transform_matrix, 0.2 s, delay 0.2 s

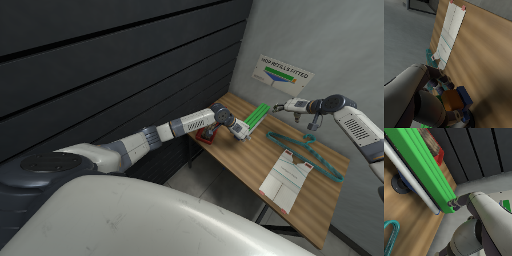R 732 -269 190, 38 -15 -91, 36 93 0, 96, tips 15 -12 123, 24 106 124, 6 107 125, -10 40 66, -22 39 60. L 569 -69 123, 56 -20 -81, 42 91 6, 39, tips 20 -21 126, 26 -75 126, 3 -74 124, -10 -40 66, -21 -39 60. Base. Camera 117 27 708, 54 22 -81, 37 -93 0
right matrix: -0.852 0.355 0.384 0.732 0.323 0.935 -0.148 -0.269 -0.412 -0.002 -0.911 0.190; gripper: 0.096; thumb: 0.015 -0.012 0.123; index: 0.024 0.106 0.124; middle: 0.006 0.107 0.125; ring: -0.010 0.040 0.066; little: -0.022 0.039 0.060
left matrix: -0.718 0.419 0.556 0.569 0.372 0.906 -0.201 -0.069 -0.588 0.063 -0.806 0.123; gripper: 0.039; thumb: 0.020 -0.021 0.126; index: 0.026 -0.075 0.126; middle: 0.003 -0.074 0.124; ring: -0.010 -0.040 0.066; little: -0.021 -0.039 0.060
base: 0.000 0.000 0.000

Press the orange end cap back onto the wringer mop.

right matrix: -0.852 0.355 0.384 0.733 0.323 0.935 -0.148 -0.269 -0.411 -0.002 -0.911 0.190; middle: 0.006 0.106 0.125; little: -0.021 0.039 0.059
left matrix: -0.719 0.418 0.555 0.564 0.372 0.906 -0.201 -0.066 -0.587 0.062 -0.807 0.136; gripper: 0.096; thumb: 0.016 0.014 0.123; index: 0.024 -0.106 0.125; middle: 0.005 -0.114 0.123; ring: -0.010 -0.040 0.067
